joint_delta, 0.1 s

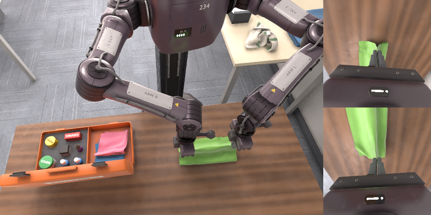R joints 96 27 -116 99 -66 -2 78, 472 -111 82, 5 -1 -100, 99 -13 5, 3. L joints 91 25 -110 91 -69 -2 57, 500 99 81, 5 0 -100, 99 -14 5, 2. Torso joints 764. Base. Camera 740 -258 939, -49 11 -86, 25 97 -2

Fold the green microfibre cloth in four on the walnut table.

R527501497499500505498503 L517498508494495499496498 T498 B500500500
